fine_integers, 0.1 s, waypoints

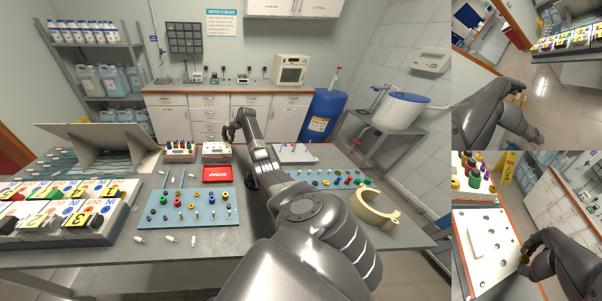R 524 -620 75, -1 0 -100, 99 -14 -1, 22, tips 15 26 125, 24 64 126, 6 64 126, -10 40 64, -21 39 58. L 260 522 423, 0 0 -100, -100 0 0, 96, tips 15 12 123, 21 -106 124, 4 -106 125, -13 -107 122, -28 -104 102. Base. Head -48 38. Camera 58 -64 575, 52 -59 -62, -74 -67 2
52401,-62006,7459,-23742,-20559,108,2215,1470,2647,12469,2383,6352,12580,589,6372,12563,-953,3998,6414,-2097,3909,5773,25962,52216,42294,22197,-22174,-21,9600,1506,1200,12308,2108,-10566,12423,400,-10619,12530,-1253,-10691,12154,-2813,-10437,10222,0,0,0,-8407,6554

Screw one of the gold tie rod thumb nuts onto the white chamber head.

52431,-62060,7389,-23410,-20920,-34,1521,1551,3562,12263,2332,6108,12424,589,6318,12503,-954,4001,6488,-2065,3933,5917,26021,52148,42316,22220,-22189,-9,9600,1506,1200,12308,2108,-10565,12424,400,-10618,12530,-1253,-10691,12154,-2813,-10437,10222,-8,-2,1,-8359,6530
